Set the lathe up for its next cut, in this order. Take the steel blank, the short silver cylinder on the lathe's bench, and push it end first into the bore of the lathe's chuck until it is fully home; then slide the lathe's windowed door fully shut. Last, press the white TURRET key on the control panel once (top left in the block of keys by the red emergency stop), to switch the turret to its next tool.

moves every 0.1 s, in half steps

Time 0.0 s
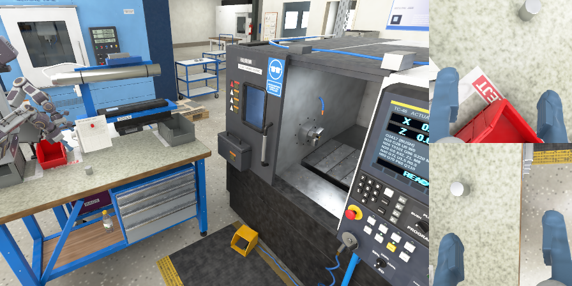C528 R306649528524592531571505430072e285598455 L260665601546586477462496408072e187596642

hold
R497510510
R491526525502498498500
R483550547502494496500
R473568564504492496500
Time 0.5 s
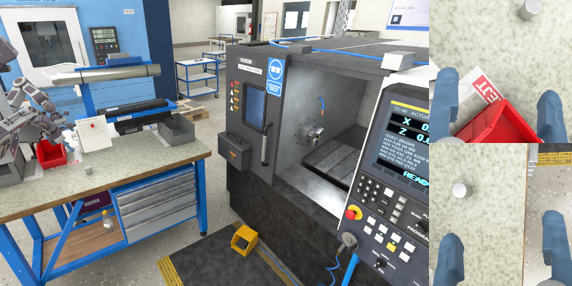C528 R305655532525591532572504431072e287597457 L260665601546586477462496408072e187596642

R468582578504490494500
R465588584506490494500
R465592586506490494500
R463592588506490494500
R465594586506490494500
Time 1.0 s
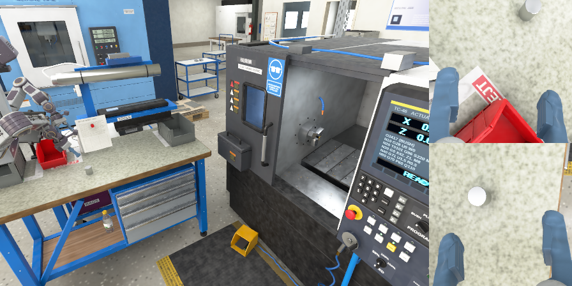C528 R298673550527589536577502436072e295595479 L260665601546586477462496408072e187596642

R467596586506490494500e535540634
R478598581506490494500e531558623
R490600575504490494500e526570607
R501592562504492494500
R508578546504494494500
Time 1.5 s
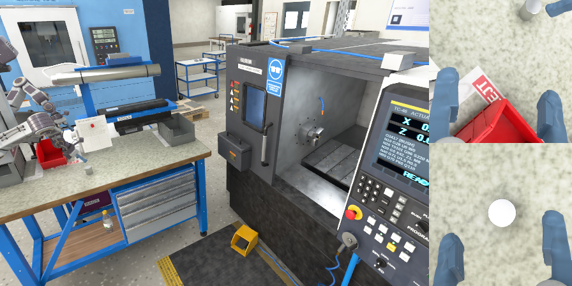C528 R295693565528587539581500441072e301605504 L260665602546586477462496408072e187596642

R510554528
R507530514
hold
hold
hold
R502504500
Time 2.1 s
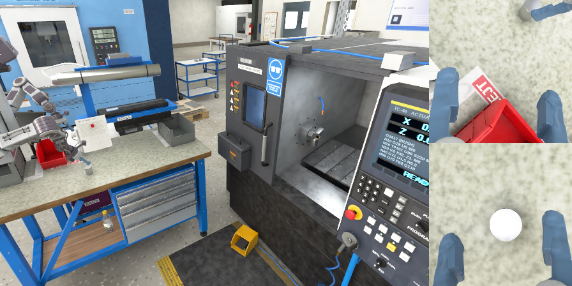C528 R296698568529587541582500442072e302611508 L260665601546586477462496408072e187596642

R504516504
R506532508500500500482
R507544510
R508550508
R506548504
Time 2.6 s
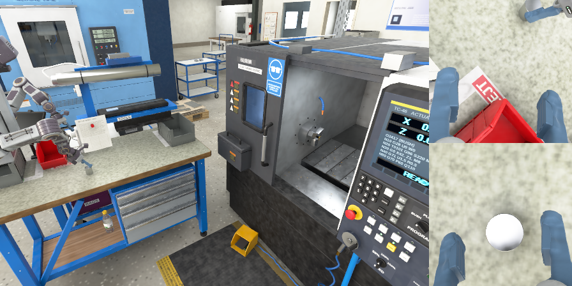C528 R297705570529587541582500442066e303616510 L260665601546586477462496408072e187596642

R504542502
R500528500
hold
hold
R500500500500500500460
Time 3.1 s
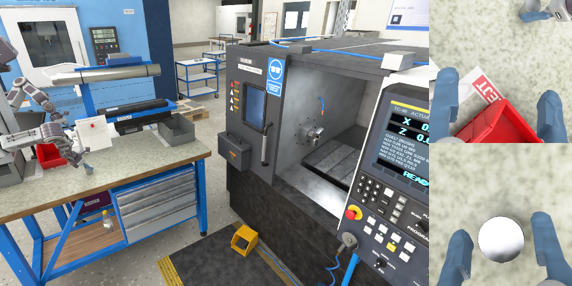C528 R298710570529587541582500442054e304620511 L260665601546586477462496408072e187596642

R500500500500500500460
R500500500500500500460
R500500500500500500460
R500500500500500500460
R500500500500500500490
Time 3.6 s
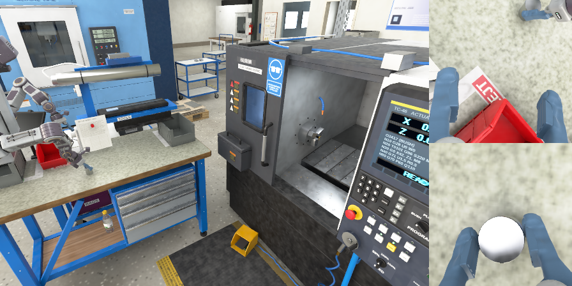C528 R298710570529587541582500442039e304620511 L260665601546586477462496408072e187596642

R500500500500500500490
R500500500500500500490
hold
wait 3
R502474500
R506448498502502502500
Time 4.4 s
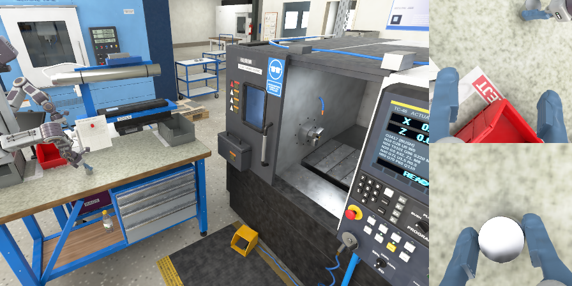C528 R298710570529587541582500442039e304619511 L260665601546586477462496408072e187596642

R525418487506508506500
R547404473511514509500
R570414458517522513500
R587434447521528517500
R597452439523534521500
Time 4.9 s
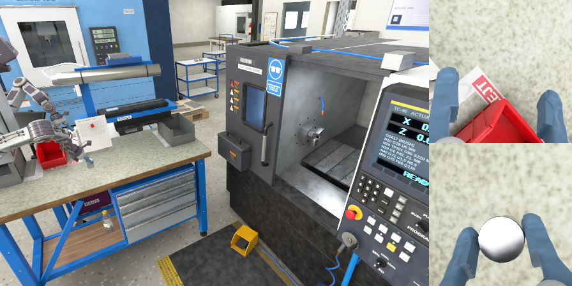C528 R307694564527585544575510434039e304610494 L260665601546586477462496408072e187596643

R603460434525536521500
R600462430525536521500
R598464427525534519500
R596464421527534517500
R592466415527534517500
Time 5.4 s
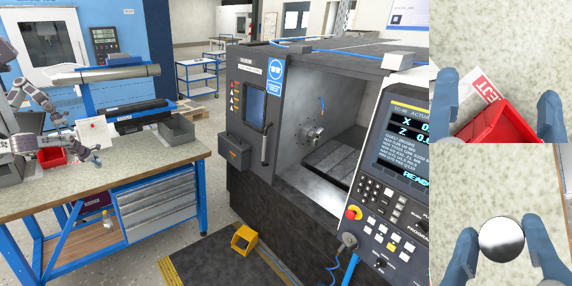C528 R328686549527581552553533422039e301614469 L260665601546586477462496408072e187596643

R589468409529536514500
R585468403529536514500
R583468397529536512500
R578470394529536510500
R572470388530534508500
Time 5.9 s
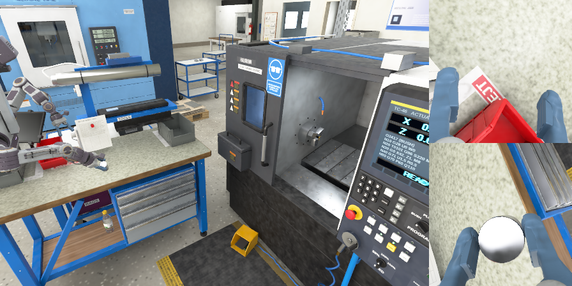C528 R346680529533572561528554421039e292621451 L260665601546586477462496408072e187596643

R568470384530534506500
R561470378530534504500
R557470377530534504500
R549472375530534502500
R543472371530534502500
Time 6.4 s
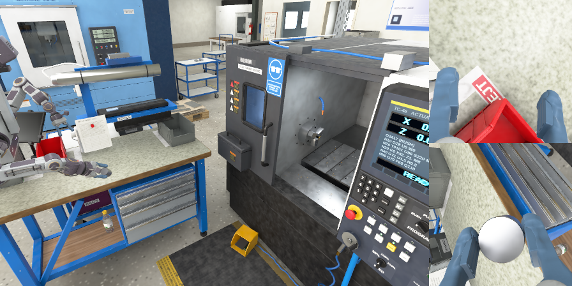C528 R359674504546560566507571430039e281632439 L260665601546586477462496408072e187596643

R535472370530534500500
R529472368530534498500
R523472367530534496500
R519472365530532494500e453536483
R513470363530532494500e457528484
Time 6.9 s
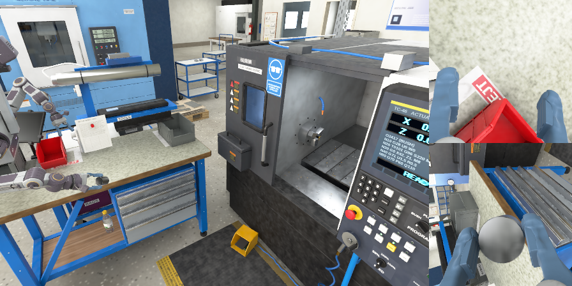C528 R365668477562545564493585448039e271642434 L260665602546586477462496408072e187596643

R509470363528532492500
R501470364528532492500
R495470364526532491500
R487470365525532489500
R479470365525530487500
